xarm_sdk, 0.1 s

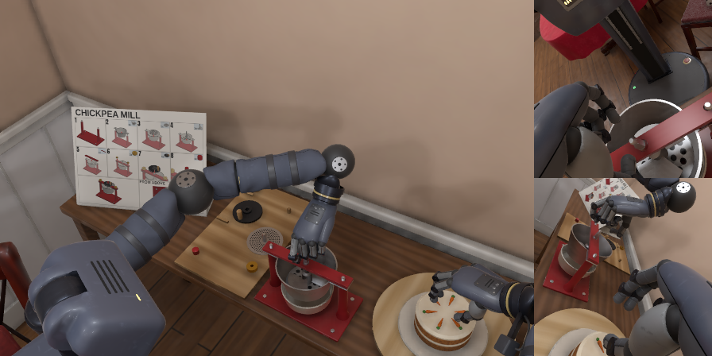R 584 -263 228, 3 34 -94, 7 94 34, 36, tips 15 21 124, 24 73 126, 6 72 125, -10 40 66, -21 39 60. L 536 50 185, -1 2 -100, 98 19 -1, 24, tips 17 -20 106, 17 -74 108, 6 -43 71, -10 -41 62, -22 -40 55. Camera -11 -473 1096, 49 56 -67, 70 -71 -9
right.set_servo_cartesian([584.3, -263.1, 228.0, 160.0, 0.2, 175.6])
right.set_gripper_position(319)
right.move_thumb(15.2, 21.3, 124.1)
right.move_index(23.6, 72.6, 125.6)
right.move_middle(6.2, 72.0, 125.0)
right.move_ring(-10.2, 39.9, 66.0)
right.move_little(-21.2, 38.9, 59.5)
left.set_servo_cartesian([535.9, 50.4, 184.5, -179.6, -1.4, 100.7])
left.set_gripper_position(211)
left.move_thumb(16.7, -19.6, 106.5)
left.move_index(16.5, -74.0, 107.7)
left.move_middle(6.3, -42.9, 70.6)
left.move_ring(-9.6, -41.5, 62.0)
left.move_little(-21.9, -40.2, 54.8)

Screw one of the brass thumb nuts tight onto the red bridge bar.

right.set_servo_cartesian([584.2, -262.6, 228.3, 160.0, 0.2, 175.6])
right.set_gripper_position(318)
right.move_thumb(15.4, 21.4, 124.1)
right.move_index(23.2, 73.3, 125.8)
right.move_middle(5.5, 72.4, 125.0)
right.move_ring(-10.2, 39.8, 65.8)
right.move_little(-20.9, 38.9, 59.6)
left.set_servo_cartesian([533.0, 69.8, 201.4, -179.6, -1.4, 100.7])
left.set_gripper_position(212)
left.move_thumb(16.6, -19.2, 106.6)
left.move_index(16.7, -74.9, 107.4)
left.move_middle(6.3, -43.1, 72.8)
left.move_ring(-9.6, -41.5, 64.0)
left.move_little(-20.9, -38.7, 57.3)
